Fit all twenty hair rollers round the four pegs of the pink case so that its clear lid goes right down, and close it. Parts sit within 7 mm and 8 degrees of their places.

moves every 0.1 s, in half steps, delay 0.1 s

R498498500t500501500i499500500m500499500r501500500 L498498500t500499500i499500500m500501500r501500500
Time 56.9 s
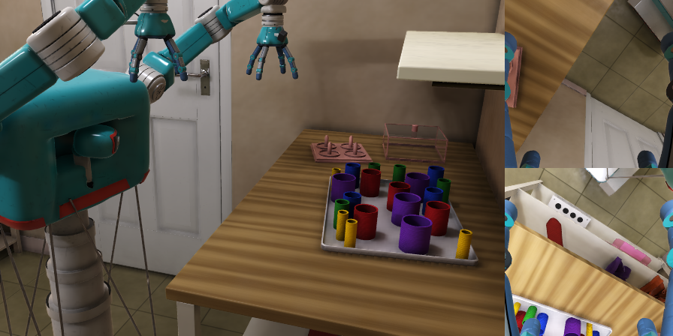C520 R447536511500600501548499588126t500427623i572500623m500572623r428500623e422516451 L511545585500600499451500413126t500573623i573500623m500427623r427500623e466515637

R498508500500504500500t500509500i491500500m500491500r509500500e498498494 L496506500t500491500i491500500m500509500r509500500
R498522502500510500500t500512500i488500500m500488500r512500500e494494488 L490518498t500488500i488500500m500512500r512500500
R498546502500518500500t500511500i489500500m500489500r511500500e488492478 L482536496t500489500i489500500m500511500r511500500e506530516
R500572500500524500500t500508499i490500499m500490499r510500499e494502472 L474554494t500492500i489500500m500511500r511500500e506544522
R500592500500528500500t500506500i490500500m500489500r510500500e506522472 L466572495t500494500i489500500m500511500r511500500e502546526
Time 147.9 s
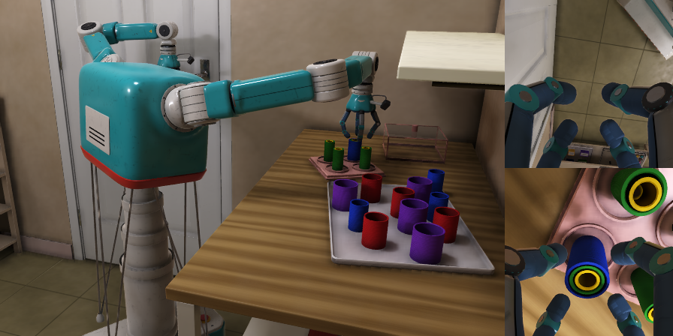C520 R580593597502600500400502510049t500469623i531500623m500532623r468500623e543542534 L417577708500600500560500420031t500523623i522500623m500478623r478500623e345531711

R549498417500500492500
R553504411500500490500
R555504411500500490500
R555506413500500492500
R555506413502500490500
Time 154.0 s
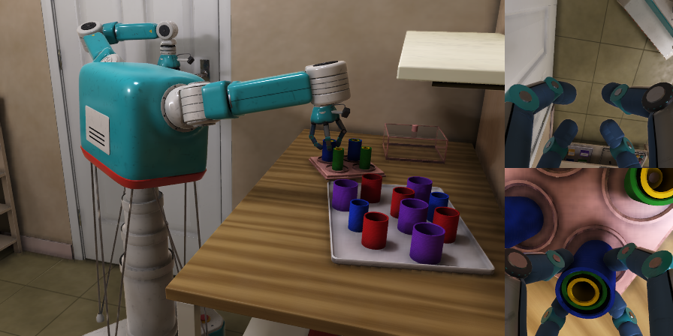C520 R556602598520598500403520510036t500475623i524500623m500525622r475500623e542542525 L417577708500600500560500420031t500523623i522500623m500478623r478500623e345531711

Rt500505498i492500497m500492497r507500497
Rt500506498i490500497m500491497r509500497
Rt500505498i492500497m500493497r507500497
R500498498t500501499i497500499m500498499r502500499
R500496498t500499500i501500500m500501500r499500500
R500494498t500498500i502500500m500502500r498500500
R498490500t500497500i504500500m500503500r497500500
R498476500t500496500i504500500m500504500r496500500
R498464498t500496500i505500500m500504500r495500500
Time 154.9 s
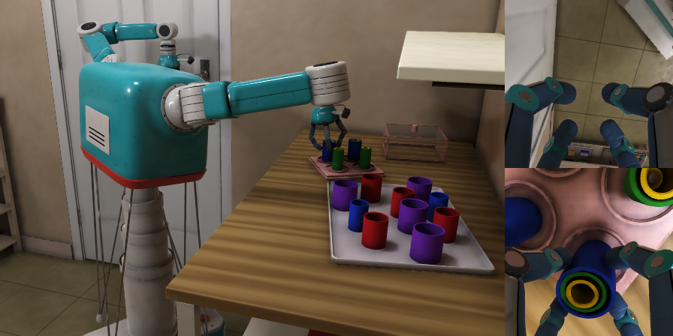C520 R556602598520598500403520510040t500473622i526500623m500527622r474500622e542542525 L417577708500600500560500420031t500523623i522500623m500478623r478500623e345531711

R500454486
R500450470t500498501m500503501r497500501
R499464440498500502500
R499480412496502504500
R498492396496502506500i501500500e463486413
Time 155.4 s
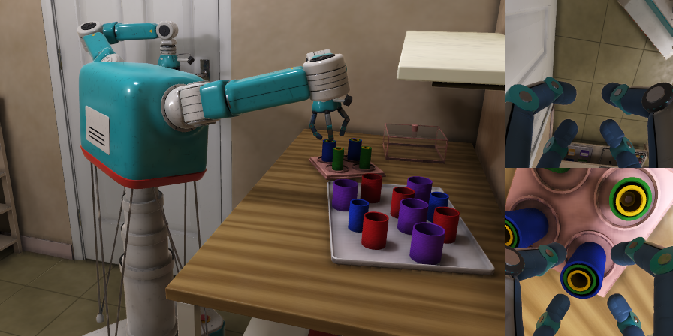C520 R556591591520598500403520510050t500468623i531500623m500532623r468500623e540538518 L417577708500600500560500420031t500523623i522500623m500478623r478500623e345531711

R498496392496502508500
R498498392494502510500
R498500388492502510500
R498498390494502510500
R498496390494504510500
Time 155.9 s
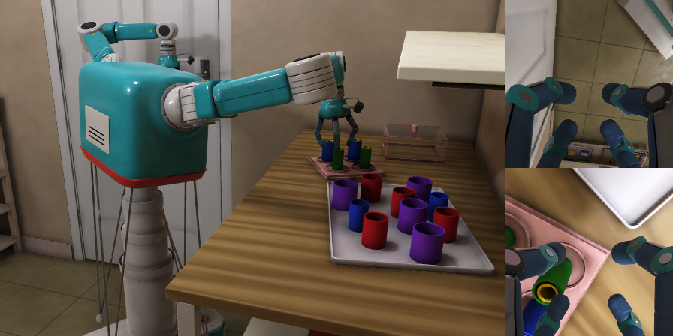C520 R557591565514599495402514511050t500468623i532500623m500532623r468500623e528536495 L417577708500600500560500420031t500523623i522500623m500478623r478500623e345530711

R498498390494504510500
R500498390494502510500
R500498390494502510500
R498498390494504510500
R498498390492504508500e447498467
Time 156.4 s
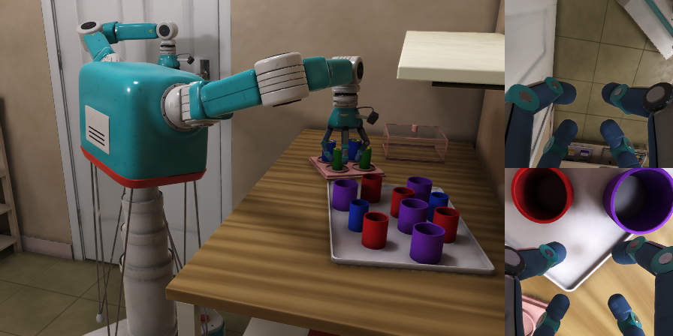C520 R557591532503599489401505513050t500468623i532500623m500532623r468500623e511534479 L417577708500600500560500420031t500523623i522500623m500478623r478500623e345530711

R500498390492502508500e452500473
R500498392494502510500e458498479
R500500392494502510500e464498483
R500508402494502508500
R499516416494502508500
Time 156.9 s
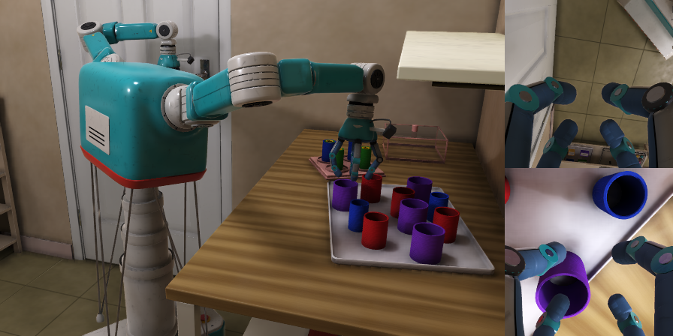C520 R557591504495599484401498515050t500468623i532500623m500532623r468500623e499533472 L417577708500600500560500420031t500523623i522500623m500478623r478500623e345530711

R499520438494502508500
R501520464496502506500
R500512484
hold
hold
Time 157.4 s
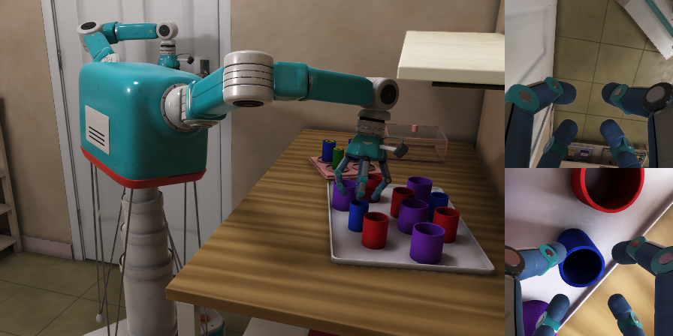C520 R558596487488597480402492517050t500468623i532500623m500532623r468500623e497533471 L417577708500600500560500420031t500523623i522500623m500478623r478500623e345530711

R500498500
R500502500t500505500i497500501m500495500r505500500
R502524500i496500501
R504546500t500506500i495500500m500495500r506500500
R504542500t500501499i498500499m500498499r502500499
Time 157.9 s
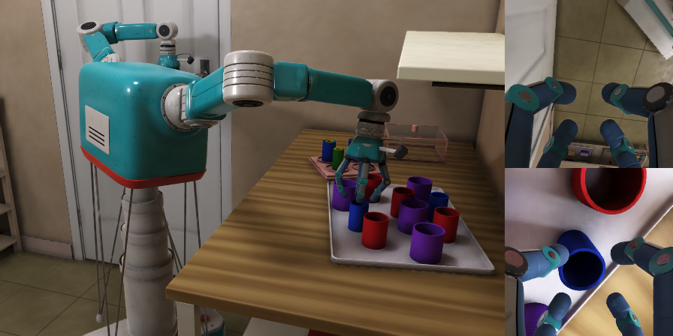C520 R558597487488597480402492517046t500470623i531500623m500530623r470500623e497533471 L417577708500600500560500420031t500523623i522500623m500478623r478500623e345530711

R500524500t500505499i493500498m500493498r507500498
Rt500501500i497500500m500498500r502500500
R500496500t500503499i496500499m500496499r504500499
R500482498t500506498i491500497m500491497r509500497
R500466498t500509496i488500495m500487495r513500495
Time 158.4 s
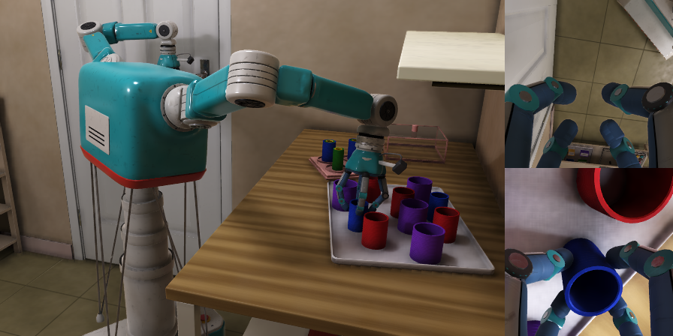C520 R558604487488597480402492517037t500475623i526500623m500526623r475500623e499533472 L417577708500600500560500420031t500523623i522500623m500478623r478500623e345530711

R498450500t500508497m500488496
R496444504m500489496r511500496
R490456518
R485470536
R483464556e506506500
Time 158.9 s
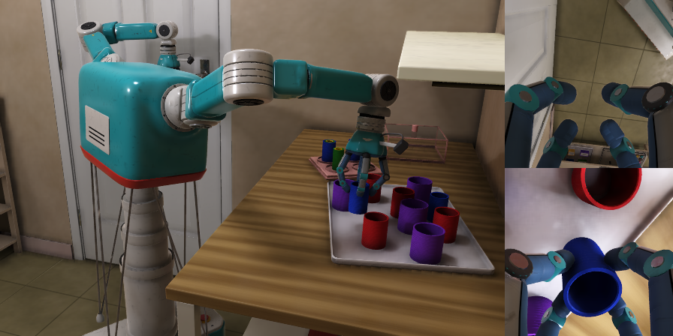C520 R558594488489597480402492517035t500476622i525500622m500524622r476500622e497532471 L417577708500600500560500420031t500523623i522500623m500478623r478500623e345530711

R487452570e516508504
R503458582
R519474590500500500500
R532486600
R536494603
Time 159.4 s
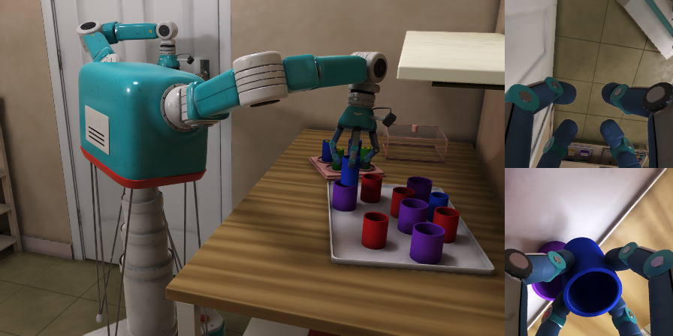C520 R556585506489597480402492517035t500476622i525500622m500524622r476500622e505533475 L417577708500600500560500420031t500523623i522500623m500478623r478500623e345530711

R536498605502500500500
R538498605
R538496605
R538496605502500498500e565508577
R536498605e559506583
